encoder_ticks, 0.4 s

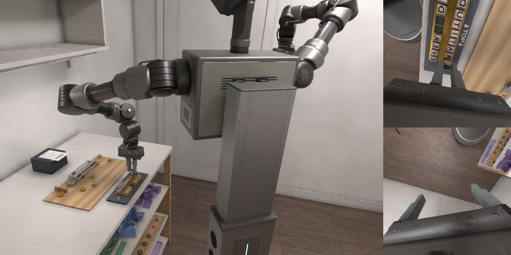R joints -18 135 23 113 -70 38 136, 419 -447 491, 0 0 -100, 0 100 0, 110. L joints 60 57 -101 118 -65 -31 115, 334 353 55, 0 0 -100, 51 86 0, 17. Torso joints 867. Base. Camera -763 423 742, 87 -29 -39, -29 -95 4
1846,3581,2312,3332,1253,2478,3598,110,2735,2697,904,3395,1313,1700,3356,17,867,0,0,2048

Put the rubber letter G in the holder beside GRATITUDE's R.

1846,3581,2312,3332,1253,2478,3598,110,2718,2693,903,3375,1334,1694,3333,13,867,0,0,2048
